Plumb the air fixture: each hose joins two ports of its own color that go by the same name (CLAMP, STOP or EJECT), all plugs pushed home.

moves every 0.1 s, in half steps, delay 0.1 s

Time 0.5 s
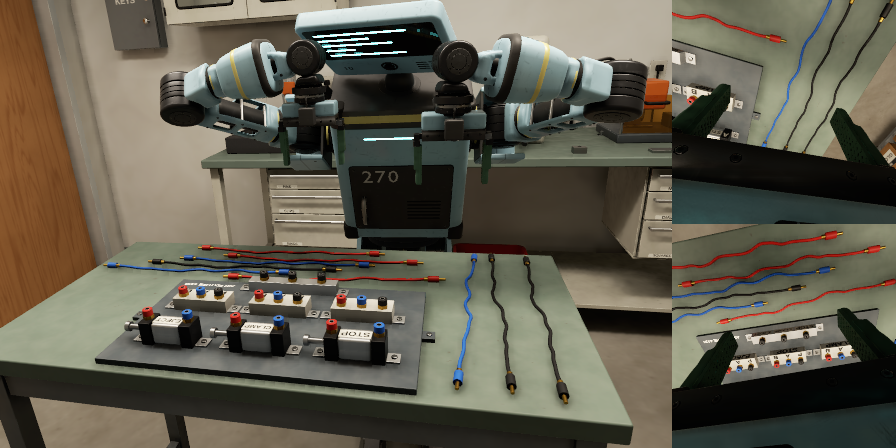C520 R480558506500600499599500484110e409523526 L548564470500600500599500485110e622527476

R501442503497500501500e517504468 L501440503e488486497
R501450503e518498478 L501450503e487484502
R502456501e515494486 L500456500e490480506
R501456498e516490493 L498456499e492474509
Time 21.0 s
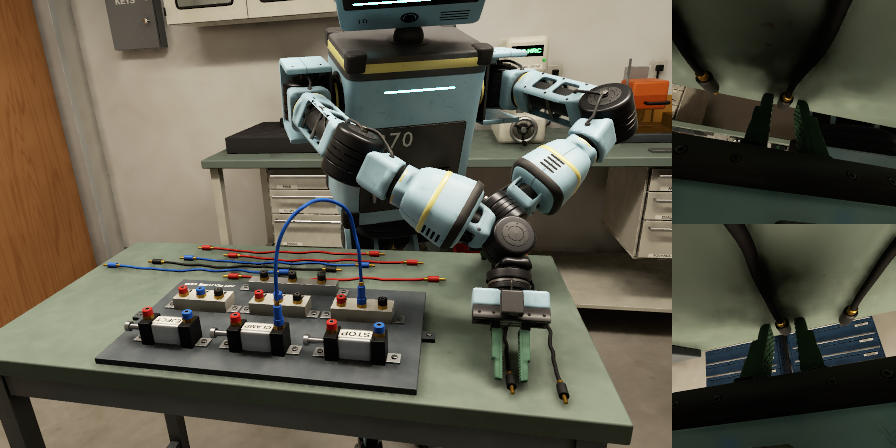C520 R552619394483571431597500476024e501548467 L580620504516571569402500522024e631540495

hold
R498502499500500500476 L499500502500500500476
hold
hold
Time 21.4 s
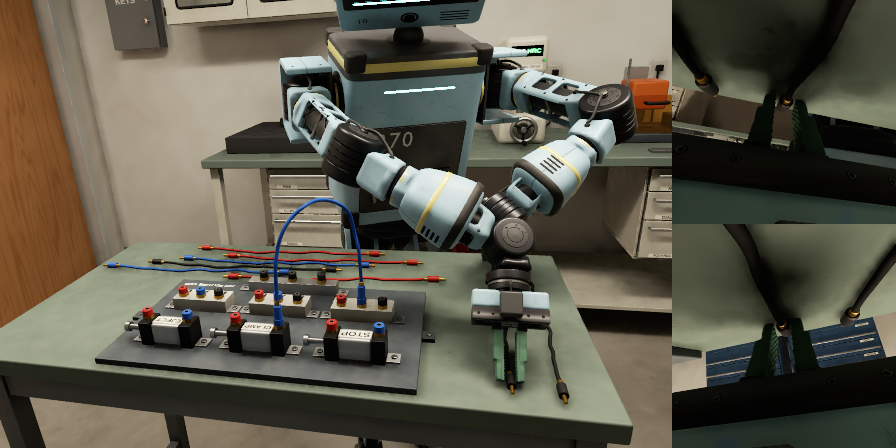C520 R552619394483571431597500476013e501548467 L580620505516571569402500522014e631540495

hold
R501488503503502499500 L500486496497502501500
R502462508508506498500 L497460489492508502500
R500436512515512495500 L496438486485514505500
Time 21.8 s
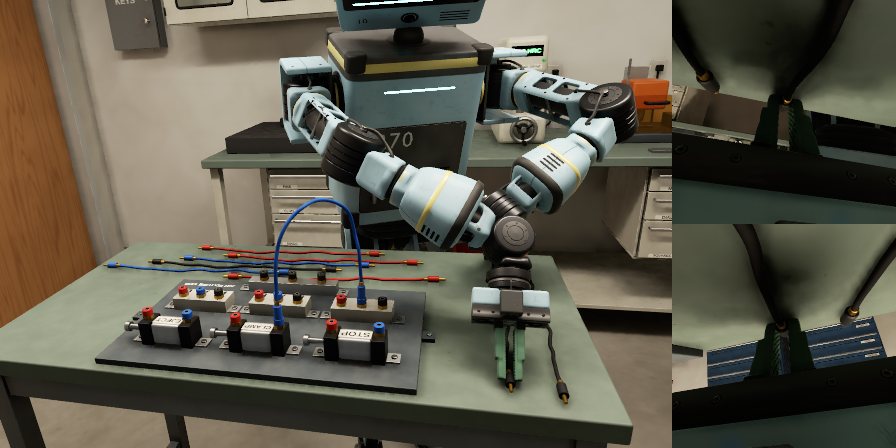C520 R552617394482572433597500475012e501547466 L580618504517572568403500523012e631540495

R495428513523518493500 L494430490479520508500e509430501
R490428513527522490500 L493428491474522508500
R487428511527524490500 L492428490473522510500
R481430512527524490500 L488430488475524511500
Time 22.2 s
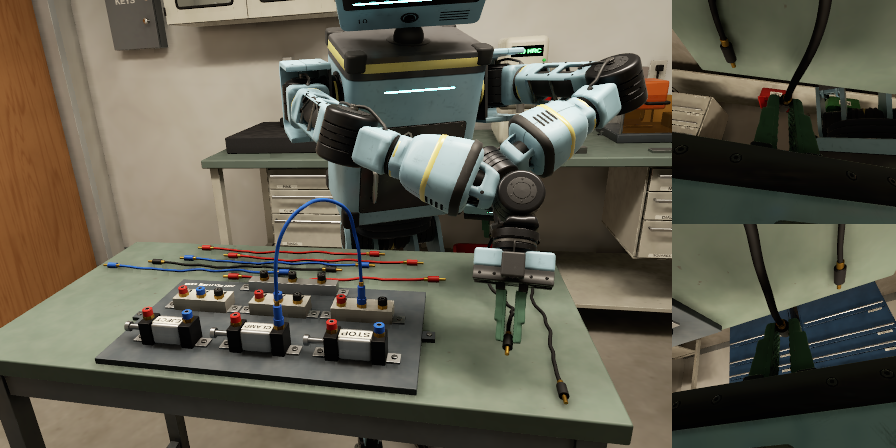C520 R551602397479583448592499462012e499538464 L579603502521583551407500538012e633526495

R476432516528524488500 L487432487476524514500
R471434518527524486500 L484434484476524514500
R466436519525524485500 L482436483475524515500
R462438524524524484500 L480438479476524516500
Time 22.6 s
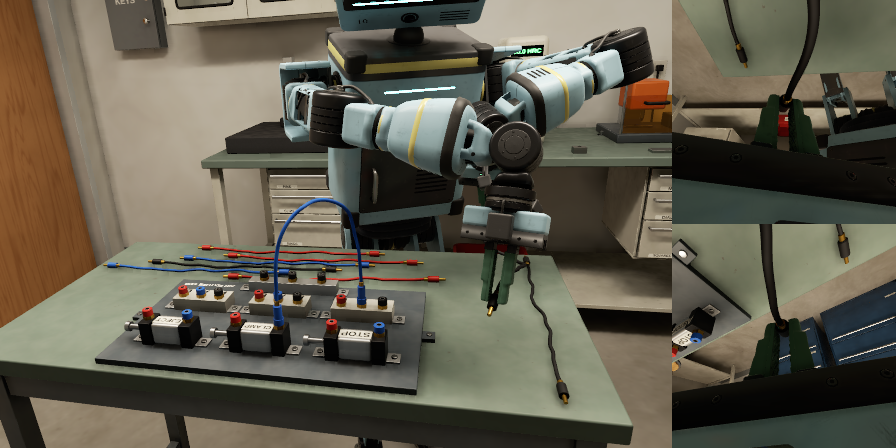C520 R545587401480593469584500446012e495530463 L576588498520593531416500554012e635514498

R457440526522524483500 L480442479478524517500
R453444528522524483500 L478446478478524517500
R449448528523524481500 L477448475479522520500e518470520
R444452532521522480500 L477450472481522521500
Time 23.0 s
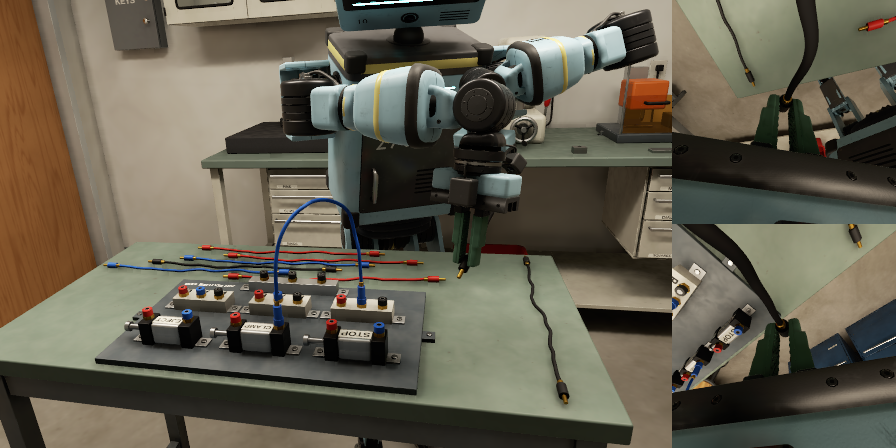C520 R536575407489599488573499431012e483524461 L571576494511599511427500568012e638506502

R439454533521522480500 L478454471481524521500
R434456538519524479500 L477458468481524521500
R430462540518524478500 L476462465482524522500
R425468544518524478500 L477466461484524523500
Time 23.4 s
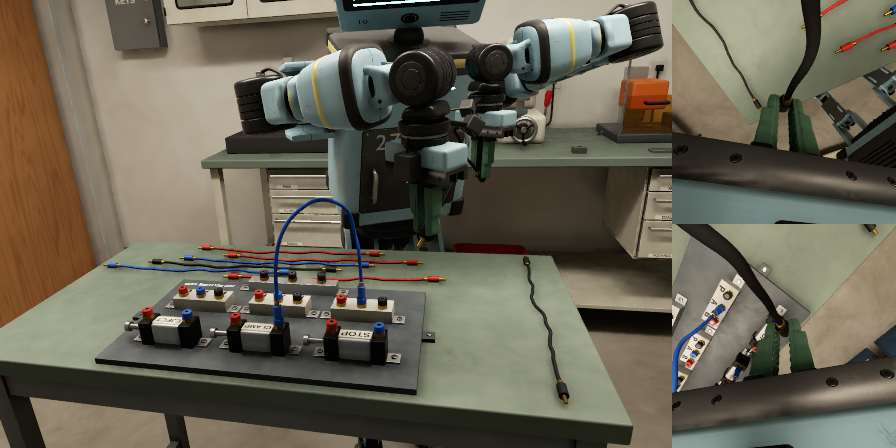C520 R522565415505600503560499420012e465523461 L566566487496600496440500580012e643502506

R425470549517524475500 L477470456485524526500
R425474553515524474500 L473474452487524527500
R425478560514522476500 L470478448487522527500
R428482567512522475500e391512563 L464482442488522525500
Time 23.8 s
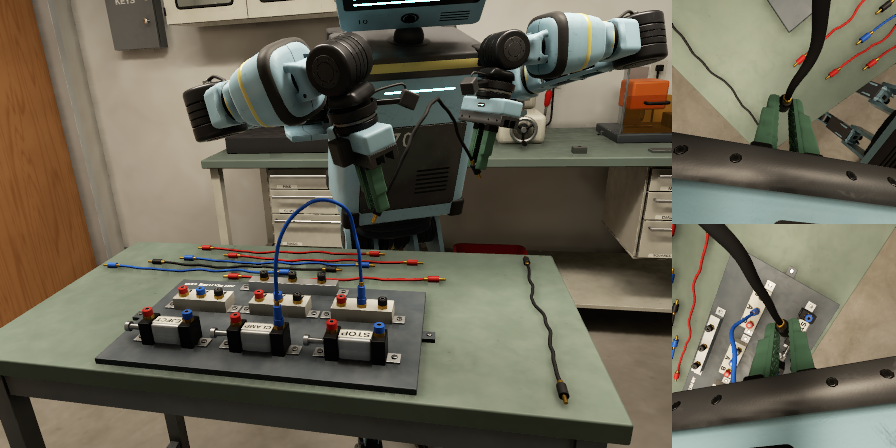C520 R506559426524596511544499410012e441525468 L561560477476596488455500589012e647506507

R433486570512524472500e394512574 L458484438489524526500
R440490571512524472500e400514583 L449488437491524527500
R450494570510524471500 L440492437490524529500
R458500568509522473500 L429498440492524530500e463542469
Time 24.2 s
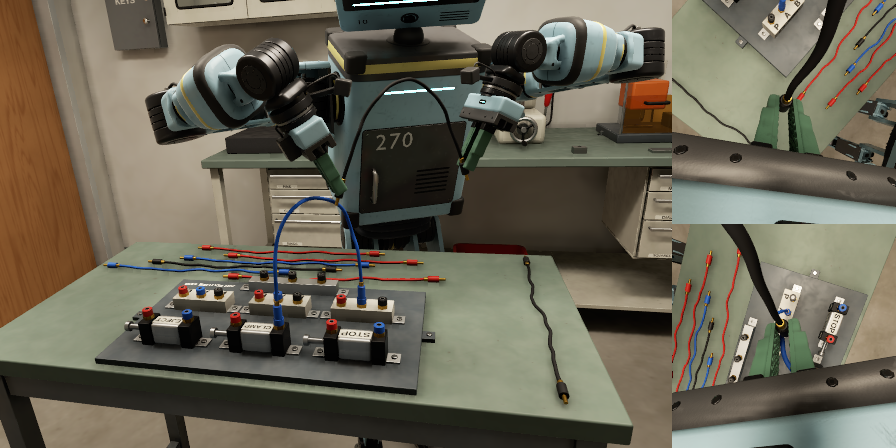C520 R492556441545588512528499404012e418528484 L551557464455589487472499596012e646513504

R464502565507522472500 L419502445494524529500
R462510561506522474500 L413508451495522527500
R453520556505520475500 L409518453496520526500
R444528553502516480500 L414526457497514521500
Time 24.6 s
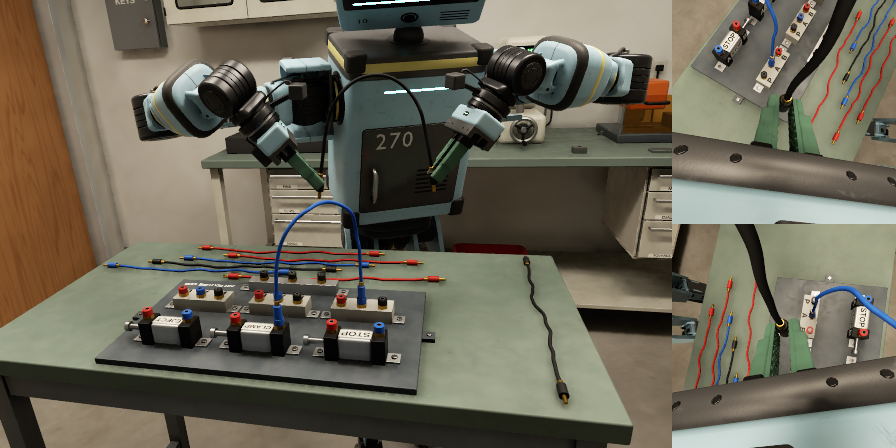C520 R484558455563577507511500401012e402530505 L534558452436577494489499599012e636524497

R433540551501510487500 L428540460497510512500
R431554550500506493500 L441554463499506506500
R439568545 L448568467
R454582538e494496550 L454580471
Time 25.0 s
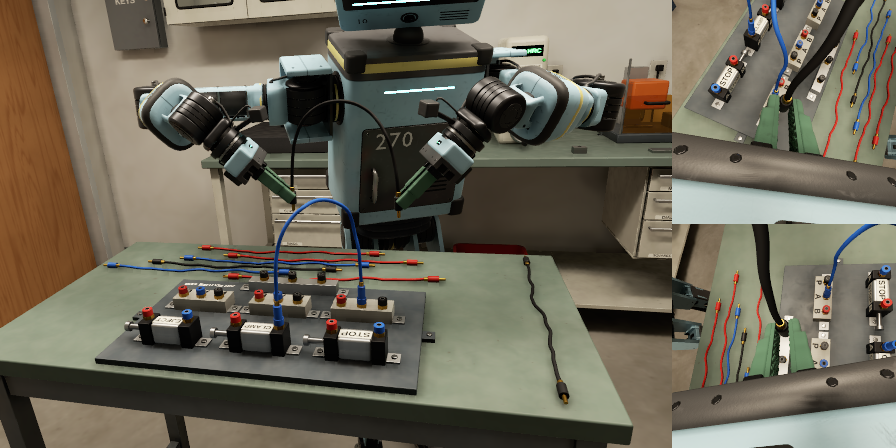C520 R470567466571571502504500400012e394527529 L519568443430571498496500600012e620534491

R472594528 L465592477499498502500
R492592518 L477592484
R507578511 L489578491
R510552506 L498552496
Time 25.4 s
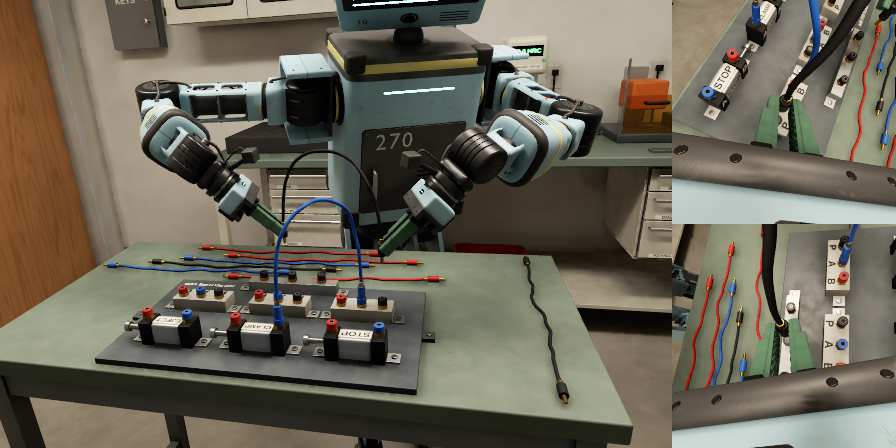C520 R465587471571571503504500400012e393526535 L512587439429570497496500600012e610545490

R505524503 L500524500
hold
R500500500
hold
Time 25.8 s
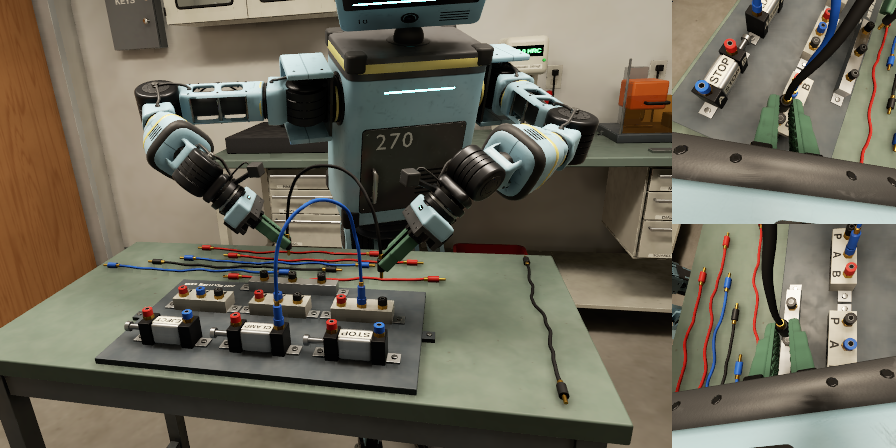C520 R466591472570571503504500400012e393527533 L512592439429570497496500600012e609549491

R502512501 L501512503
R503532506 L502534508
R502542508 L502546508
R501538505 L501540505
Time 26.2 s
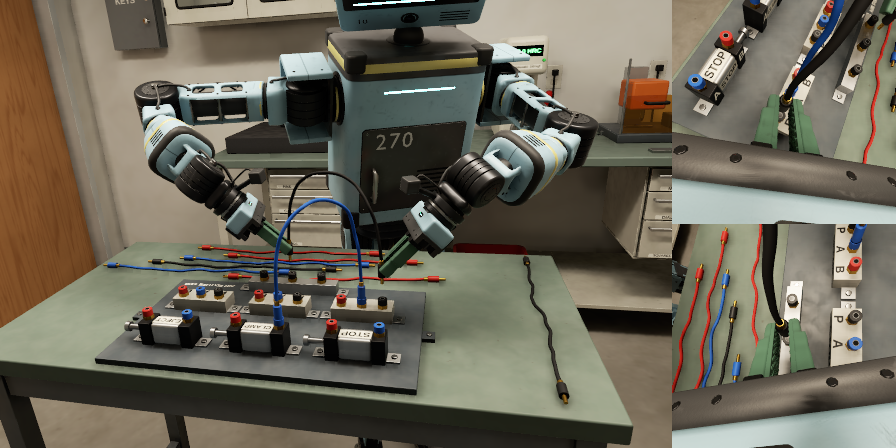C520 R467596473570571503504500400012e393527532 L512596440429571497496500600012e609550491

R499528502 L501528503
R500518500 L499520502
R500514500 L500514500
R500516500 L500514500
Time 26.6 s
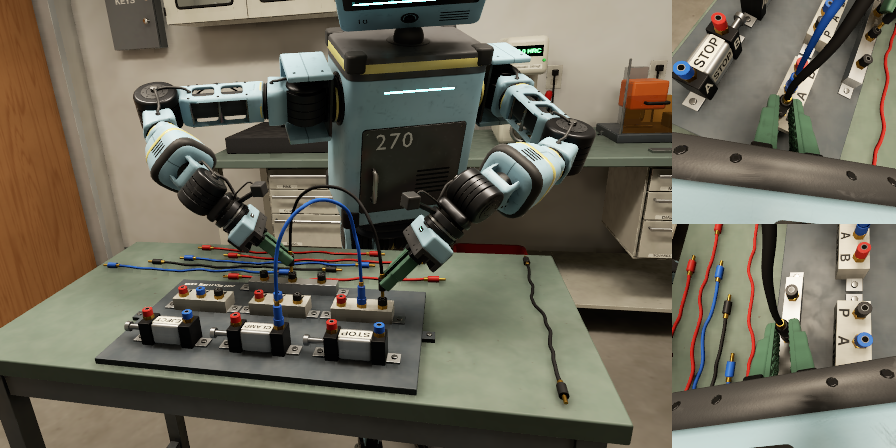C520 R467601473570571503504500400012e393528530 L512602440429571497496500600012e609554492

R500516500 L500516500
R498516499 L503518499
R497518501 L503518499
hold
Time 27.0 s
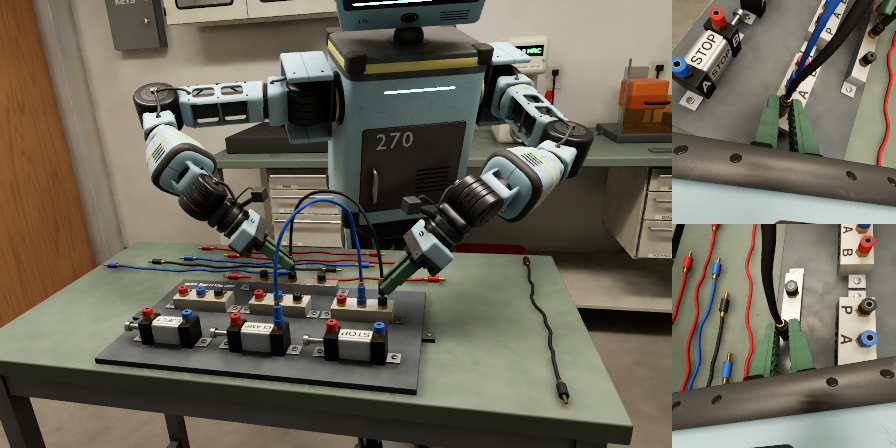C520 R467604473571571503504500400012e393529529 L512604440428570497496501600012e608556493

hold
hold
R500522500 L504526498501500494500
R499534502501500505500 L505540499502500489500
R501540503502500508500 L508550498501500487500
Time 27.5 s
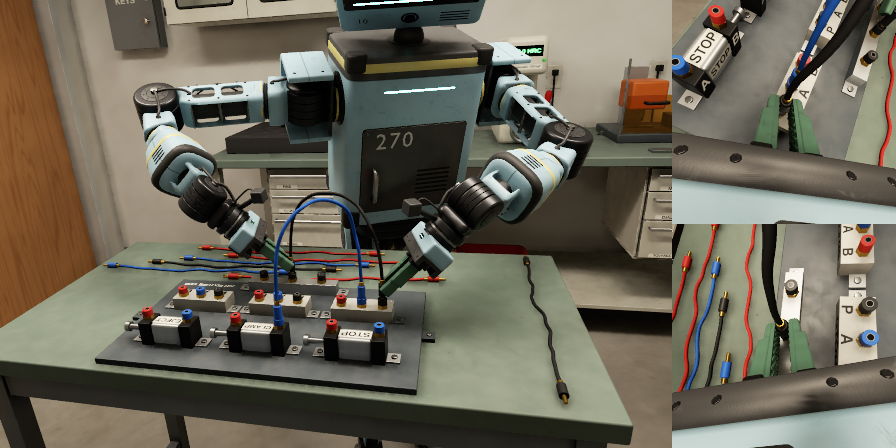C520 R467605473571570502504499400012e394529529 L512605440428570497496500600012e608557493

R501540503 L509558496
R501542503502498508500 L511552497503500488500
hold
hold
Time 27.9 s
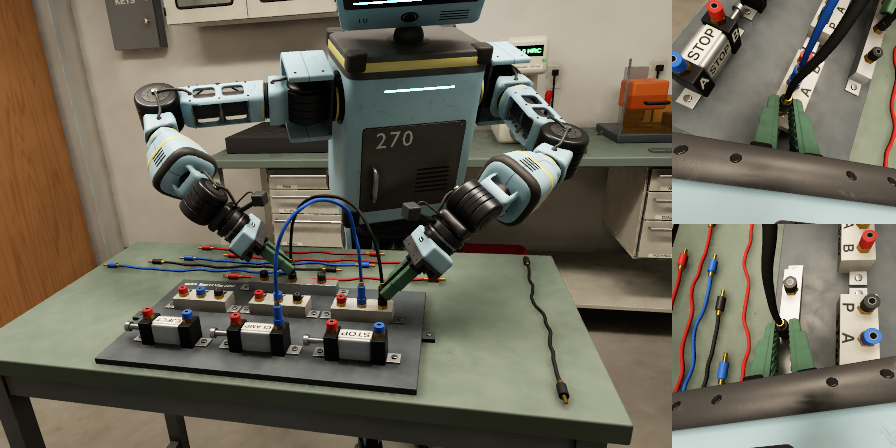C520 R467606473571570502504498400012e394529528 L512607440429570496496502600012e607557493

hold
R499524502505500508500 L508532498504500489500
R500512500504500505500 L504516498504500493500
R500502500 L503504499505500496500
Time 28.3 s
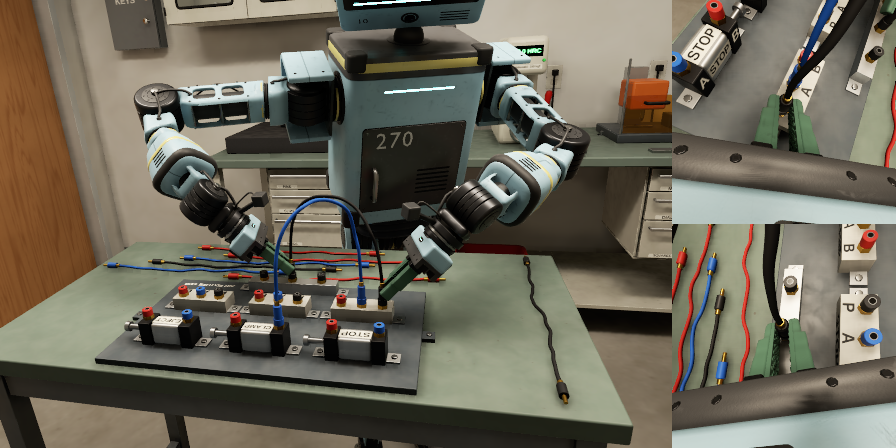C520 R467606473571570502504498400012e394529528 L512607440429570496496502600012e607557493

R500496500503500502513 L500496500504500498513
hold
R498496499 L502494501
R488490500 L513488501
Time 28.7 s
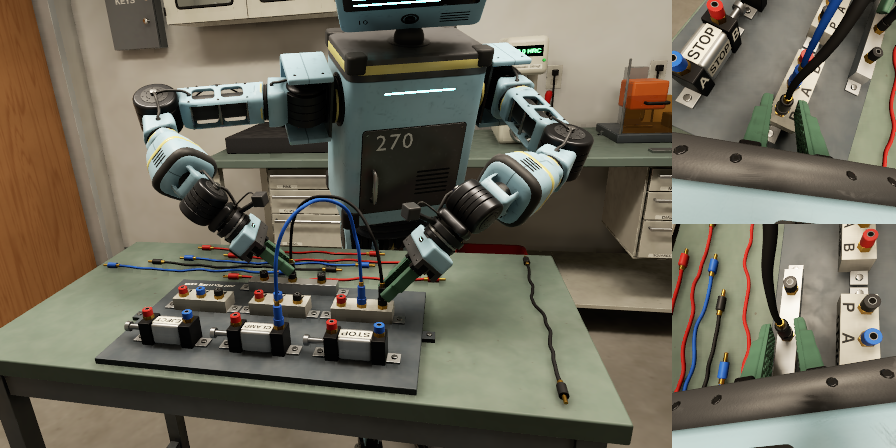C520 R467606473571571503504500400025e394529529 L512606440429570497496500600025e608557493

R478478498 L522478502
R476456497501498503500 L517454503501498498500
R479436497500494507500e495492527 L509434505501496494500e519446488
R483420493498488515500 L504416509502490485500
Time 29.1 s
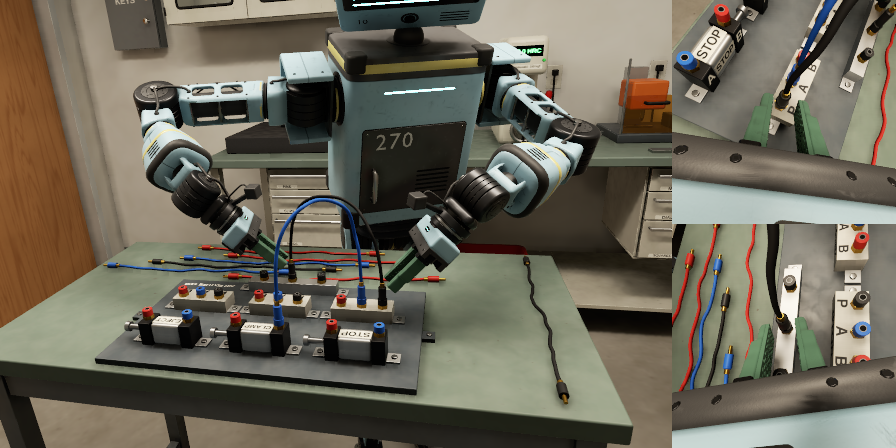C520 R463600473570571503505500400025e393527532 L515600440430571497495500600025e612553492

R488414486498482522500 L507412516503482476500
R496412479498478527500 L510408522504478474500
R507412472496476526505 L516410528506478474505
R520416463494476526500 L522416534506478474500
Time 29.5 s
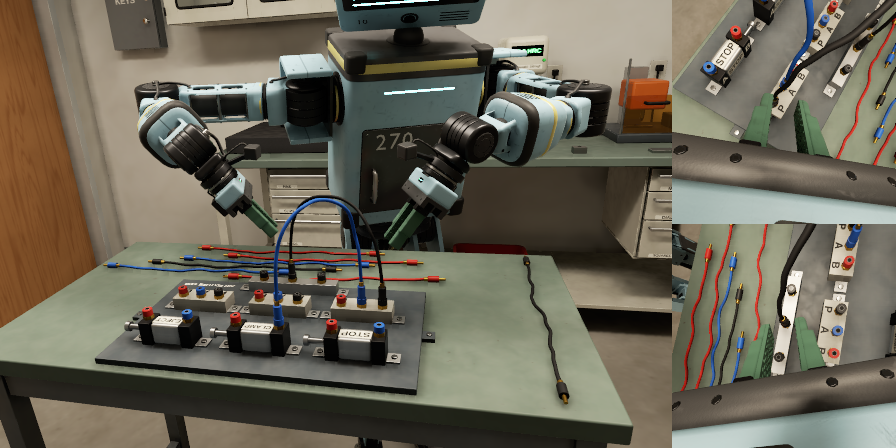C520 R461582470558581510516500401025e393527531 L516581443442581490483500599025e614533489

R531422455494478526500 L522422541507478472500
R542432448494478526500 L526432546509478473500
R551442442492478525500 L529442549510478476500
R558452437490478524500e563498381 L532454552511478477500
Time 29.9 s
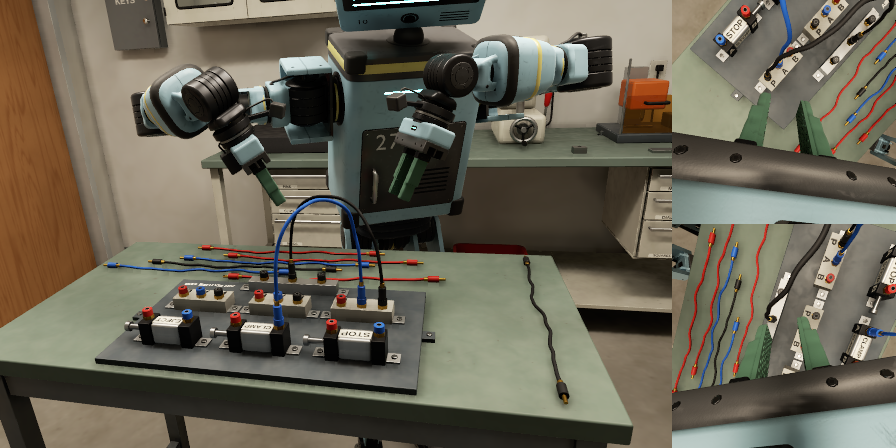C520 R467564460539591513533500406030e399529512 L521563452461591486467501594030e613513491

R563462433489478523500e573488388 L534464553512478475500
R567474430488478525500e582484395 L536476554513478473500
R568486428486476524500 L534486553514478476500
R569496427486476524500e589476420 L535496551516478477500
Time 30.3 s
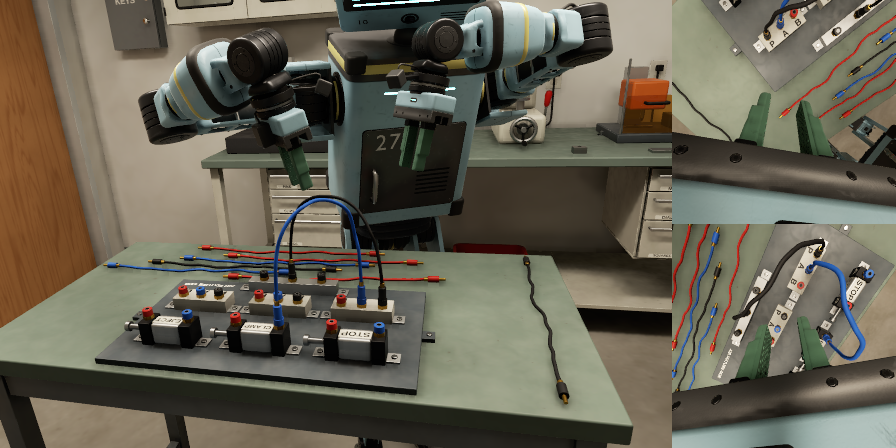C520 R480555446519598511548500412030e415528487 L529554463481598489452500588030e612501494

R570506425484478523500e588466433 L534506548516476477500e489474510
R570514425482478522500e587458447 L533516547517476475500e487480506
R565520425482476519500e585468455 L530522543518478478500e489492503
R556526433483478518500 L527526537517482482500
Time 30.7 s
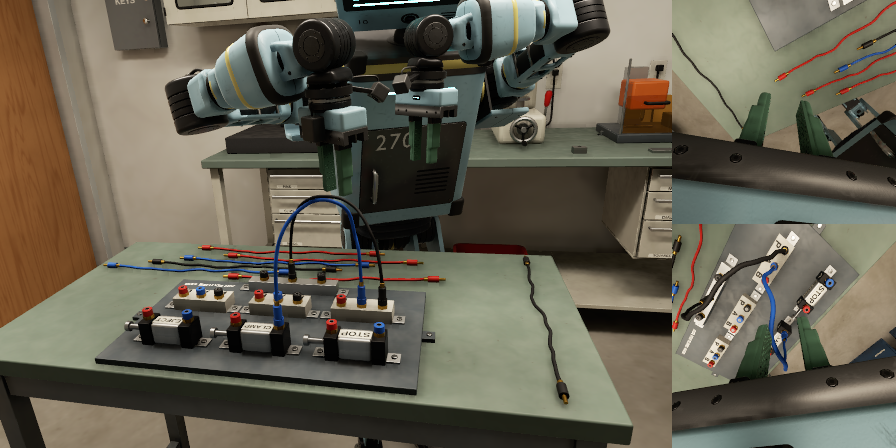C520 R495555430501600501562501422030e434521472 L536555474499600498437501578030e610495496

R543528446486484512500 L522524527515484486500
R523516469491492507500 L511514513
R506508490496496502500 L501506505
L499502502500500500500
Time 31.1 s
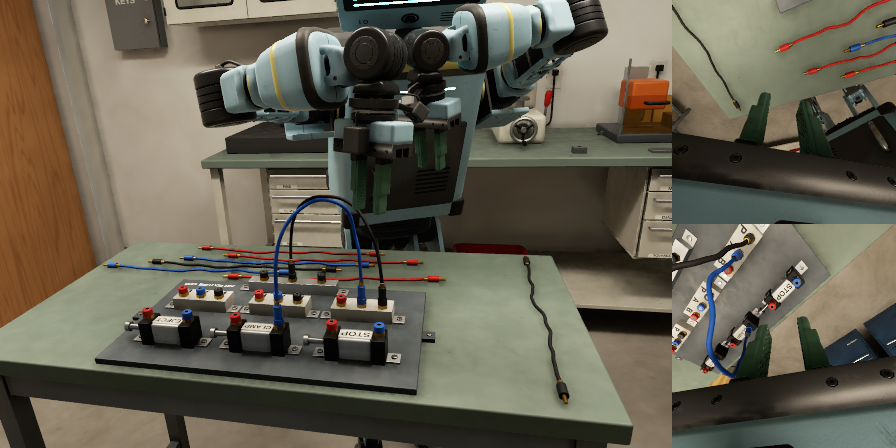C520 R504559419491599491571500430030e447519466 L540559480509599509429500570030e609496496

hold
hold
hold
R500502500
R500504500 L498500499
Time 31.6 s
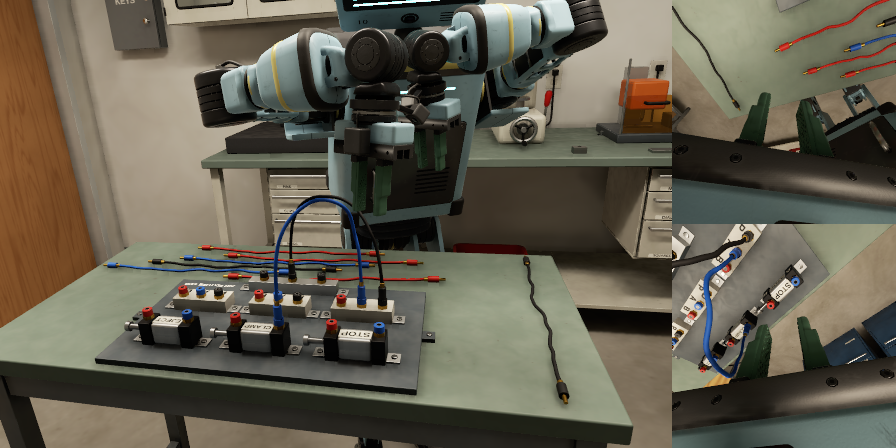C520 R504559418491599490572500430030e447519466 L540559480509599509429500570030e609496495

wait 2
R500500500
hold
B500501500
B500505500
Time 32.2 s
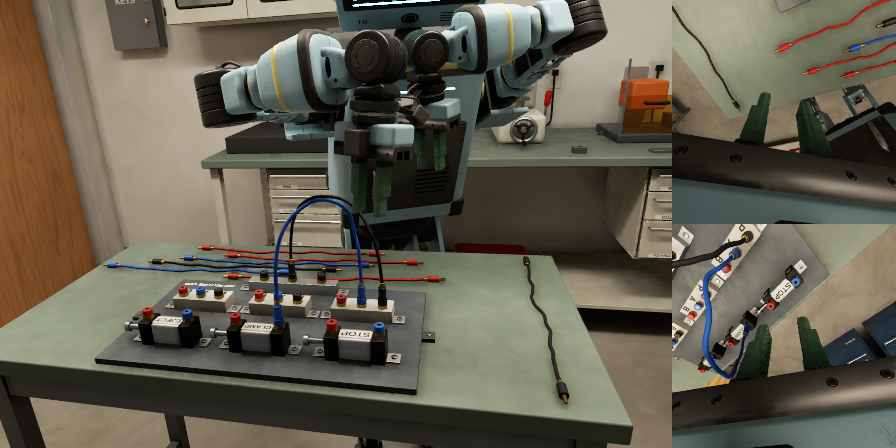C520 R504560418491599490572500430030e447519466 L540559480509599509429500570030e609496495

R500500500 B499511499
B499517499
L504500500500500500500 B499522499
B499526500
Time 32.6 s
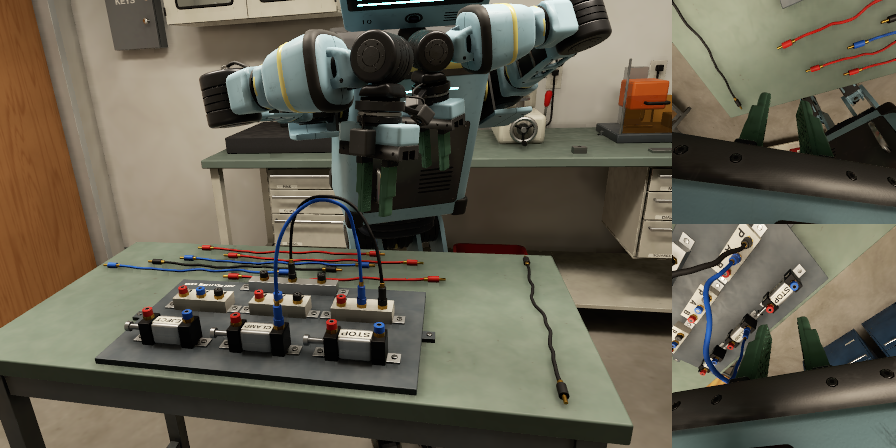C520 R507560420491599490571500430030e450519468 L544559481509599509429500570030e613496496

B499530499
B499533499
B499535499
B499536499
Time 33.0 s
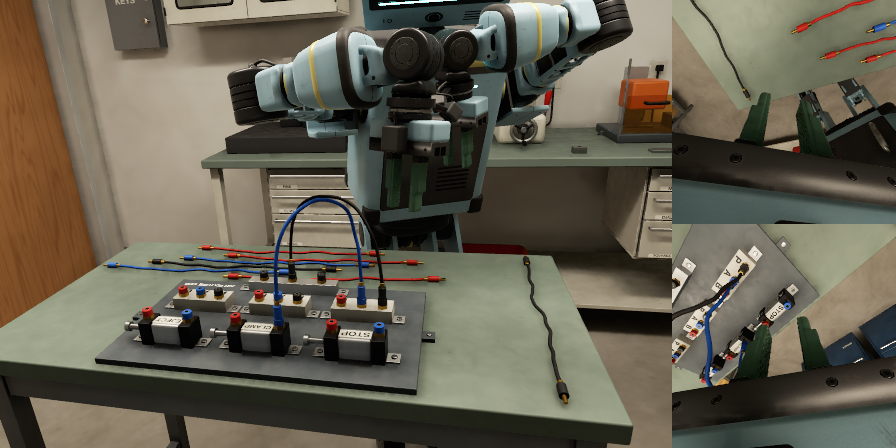C520 R519560423491599490571500430030e462519471 L556560484509599509429500570030e625496499

B499536499
B498535499
B498534499
B499532499
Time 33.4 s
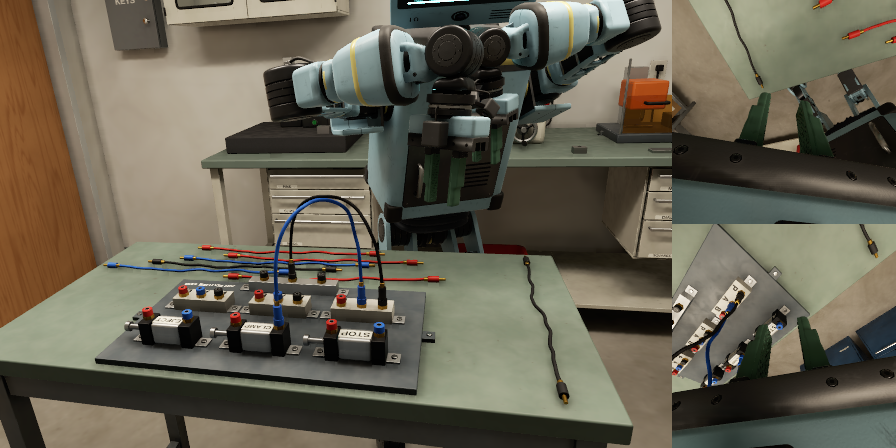C520 R534560427491599490571500430030e477519475 L571560488509599509429500571030e640496503

B499528499
B499524499
B499519499
L497500501 B500514500
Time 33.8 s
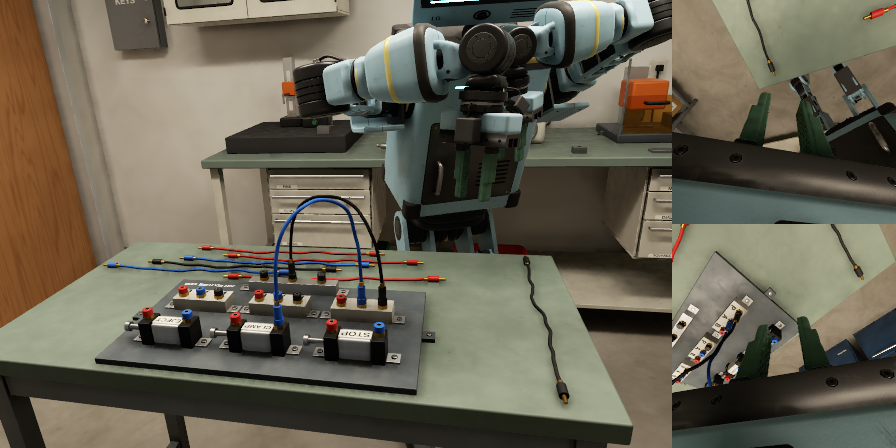C520 R546560430491599490571500429030e489519478 L583560491509599509429500571030e652496506

B500509500
hold
hold
hold
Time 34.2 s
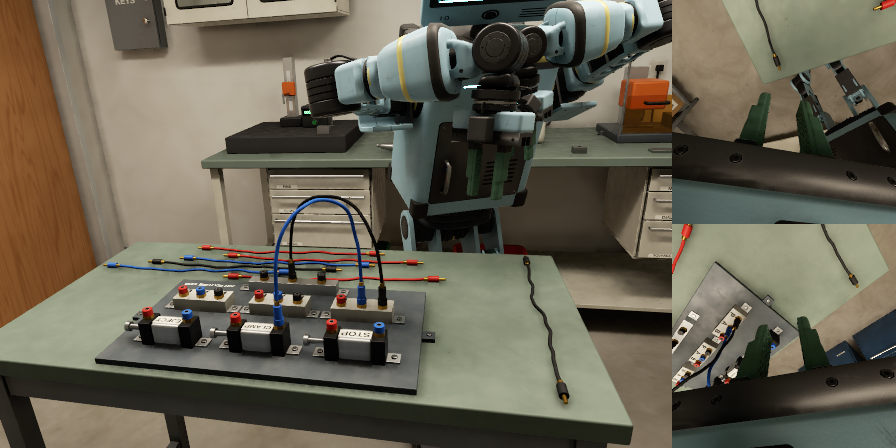C520 R550560431490599490571500429030e493519479 L587560492509599509429500571030e656496507

hold
hold
R505502496499498502500 L503502502
R518514478494494506500 L508514510506494494500
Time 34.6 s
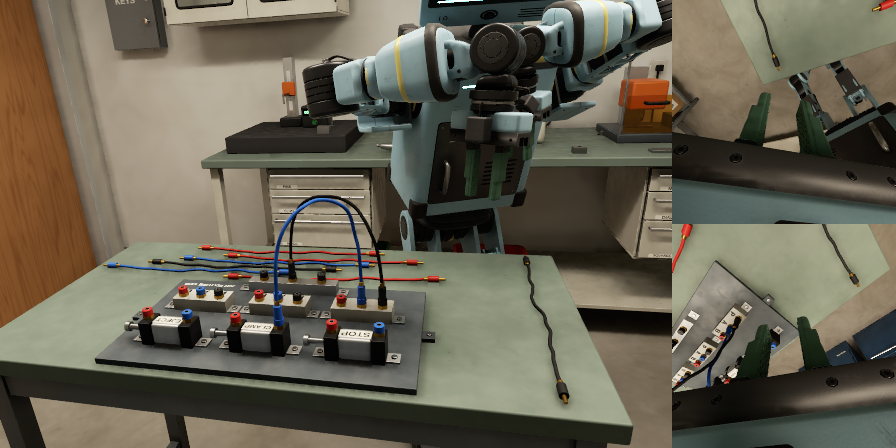C520 R550560431491599490571500429030e493519479 L587560492509599509429500571030e656496507

R533528456488488512500 L517530519513486487500
R544542440482482515500 L524544523518480485500
R547550432479480516500 L525552524521478484500
R544558433479478516500 L523560520522478483500
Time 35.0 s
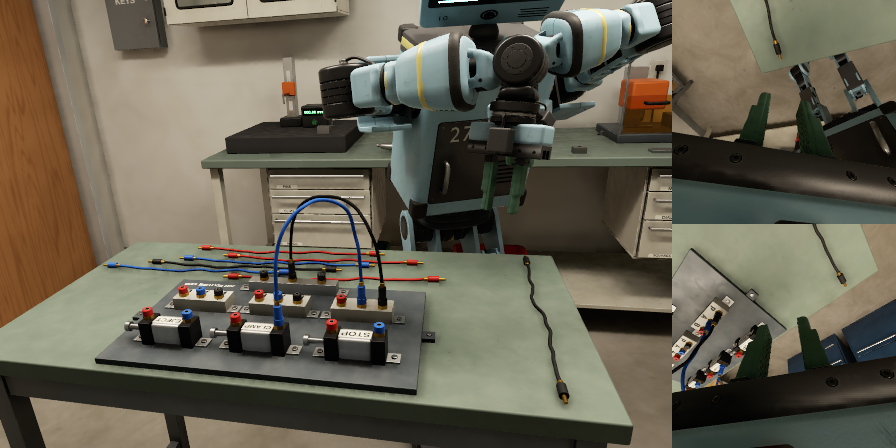C520 R556565423485597482576500436030e502521476 L590565495515597518423500564030e655499506

R539564434477476515500 L520566517522478483500
R533570436476476514500 L518570513523478485500
R529572436474476513500 L517574507524478486500
R524576440474478513500 L515576502526476487500
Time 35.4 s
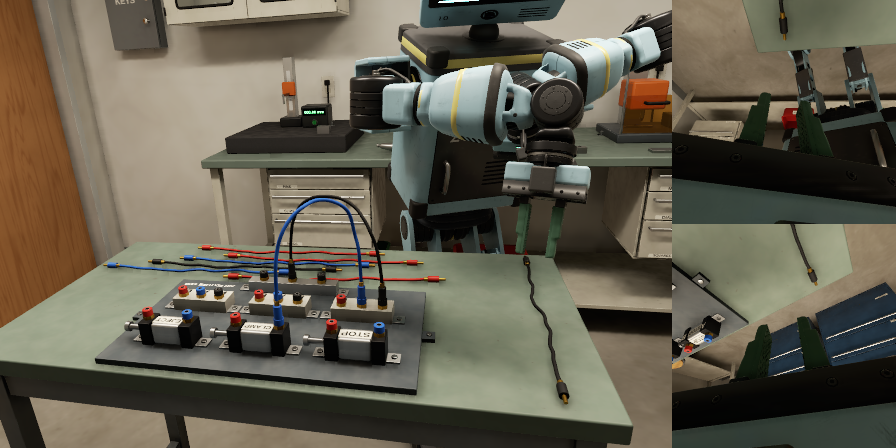C520 R564578409478591464586500449030e514526474 L594579499522590537414500551030e653509502

R518580441472478512500 L513580498525476489500
R512584444473476510500 L509582496524478491500
R507584448474476508500 L507582492524480491500
R502574457477480507500 L506572490521482492500
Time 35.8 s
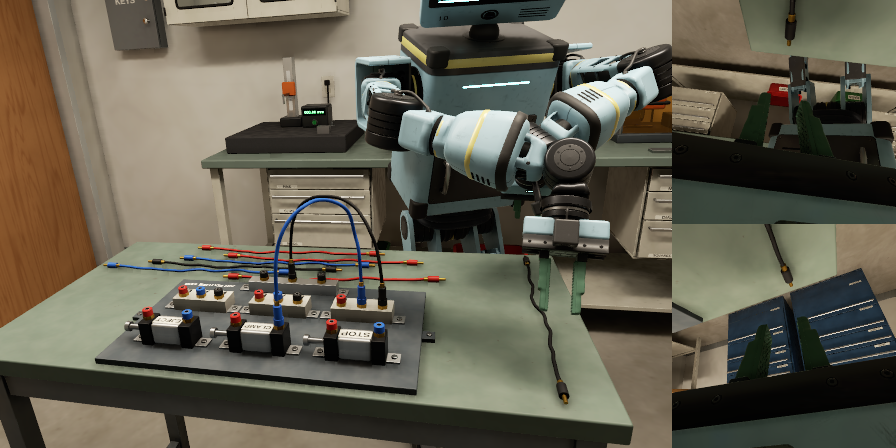C520 R568595396478580444594500465030e521536473 L597596499521579557406499535030e650525499

R500560468481486505500 L503558490516486496500
R499534481487492502500 L501532494508492498500
R500512496496496500500
L500500500
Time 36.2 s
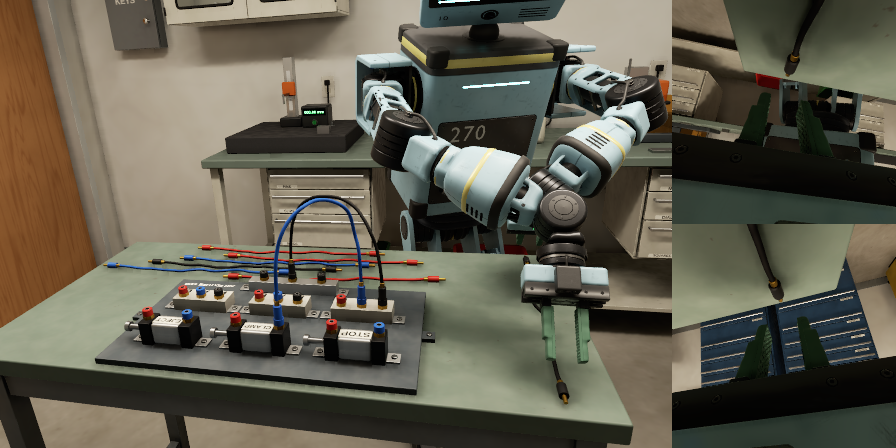C520 R569607389482571432597500475030e524544474 L598609498517570569403500525030e646538500

hold
R500502500
hold
R498500499
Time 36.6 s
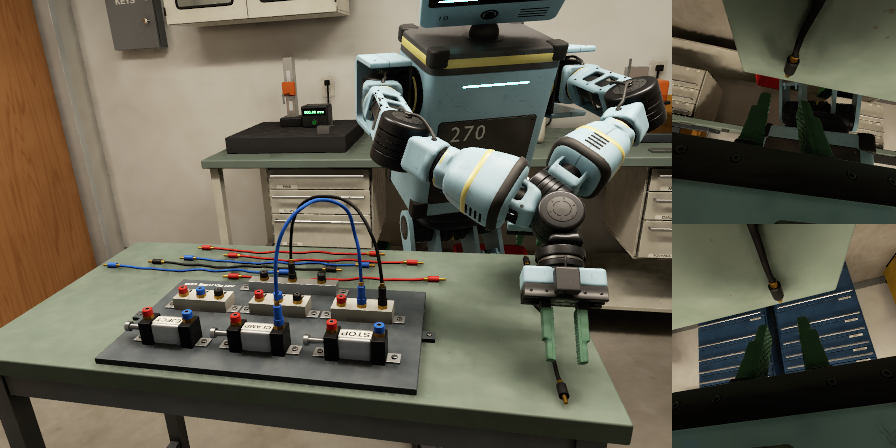C520 R569607389483571431597500476030e524544474 L598609498517571569403500525030e646537500

hold
hold
hold
R499526497500502500494 L500526500500498500494
R498550496 L499550502
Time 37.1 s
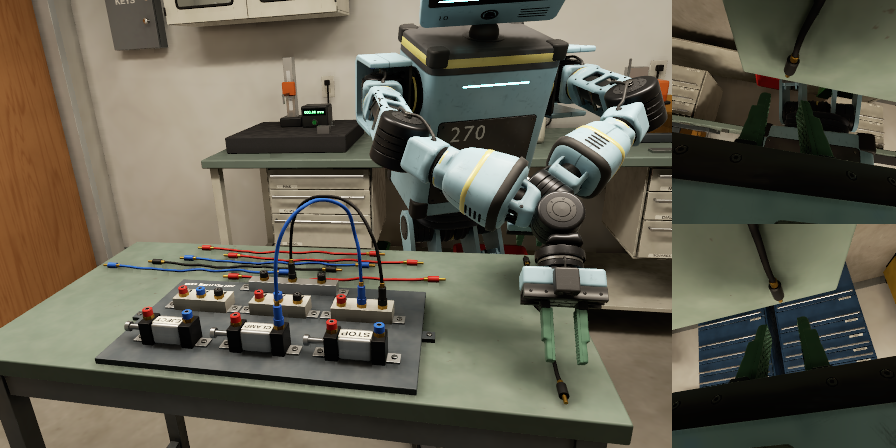C520 R568607388483570431597500475030e525545475 L598609498517571568403500525028e646538500

R498554499 L499552502
R499534497 L498536499
R500524500 L498524499
R499518502 L499518502
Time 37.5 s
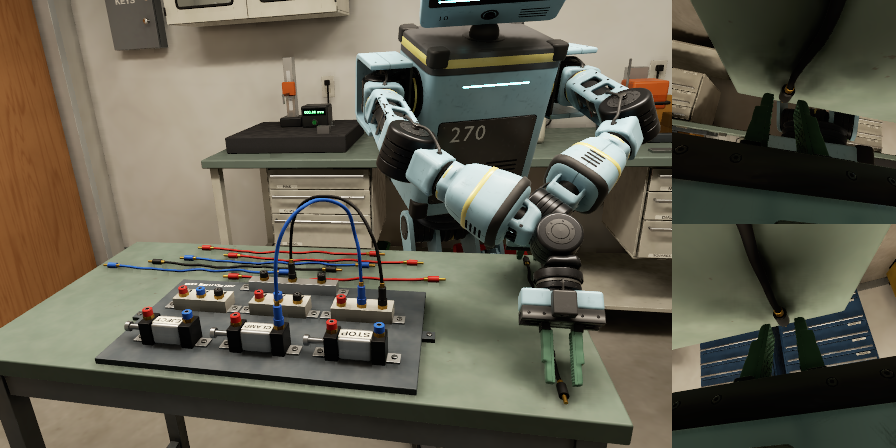C520 R568617388482571431597500475024e527549476 L598618498517571569403500524024e644544500

hold
hold
hold
R500500500500500500476 L500500500500500500476
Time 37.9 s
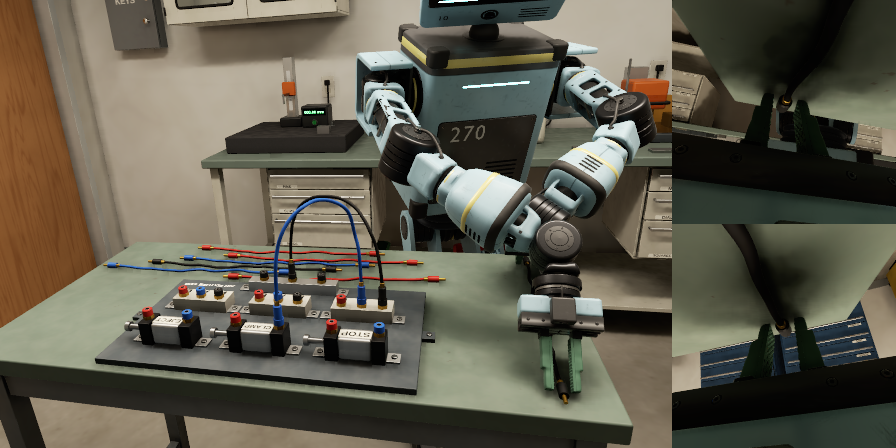C520 R568619388482571431597500475024e528551476 L598620498517571569403500524024e643545501

hold
hold
hold
R501486505503502499500 L502498501497502501500
